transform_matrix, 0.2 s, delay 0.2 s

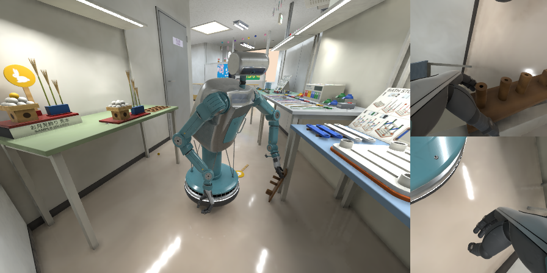R 153 -334 269, -40 -57 -72, 80 16 -57, 24, tips 15 27 124, 21 66 125, 4 66 126. L 480 319 298, 58 11 -81, -19 98 0, 94, tips 15 8 124, 21 -101 125, 4 -101 125. Base. Camera 615 -872 1036, -57 73 -37, 79 61 -1
right matrix: -0.444 0.804 -0.397 0.153 0.806 0.165 -0.568 -0.334 -0.391 -0.572 -0.721 0.269; gripper: 0.024; thumb: 0.015 0.027 0.124; index: 0.021 0.066 0.125; middle: 0.004 0.066 0.126
left matrix: -0.794 -0.194 0.576 0.480 -0.158 0.981 0.112 0.319 -0.587 -0.003 -0.810 0.298; gripper: 0.094; thumb: 0.015 0.008 0.124; index: 0.021 -0.101 0.125; middle: 0.004 -0.101 0.125
base: 0.000 0.000 0.000

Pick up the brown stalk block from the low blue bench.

left matrix: -0.794 -0.194 0.576 0.489 -0.158 0.981 0.114 0.320 -0.587 0.000 -0.810 0.286; middle: 0.004 -0.101 0.126
